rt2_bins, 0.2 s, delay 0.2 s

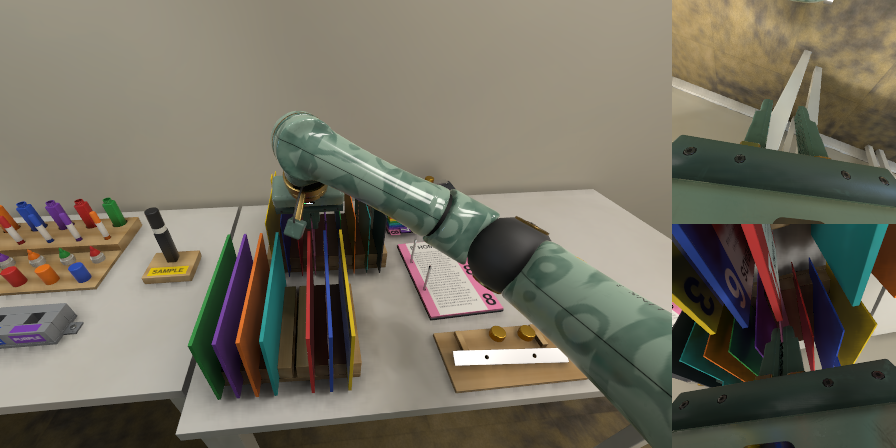R 623 -69 997, 41 -7 -91, 14 99 -1, 2. L 294 149 662, 19 -22 -96, 8 97 -21, 28. Base. Head -12 37. Camera 172 -18 1336, 78 -17 -61, -21 -98 0

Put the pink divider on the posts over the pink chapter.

0 128 128 138 128 128 128 255 128 128 128 128 128 128 189 128 128 128 128 128
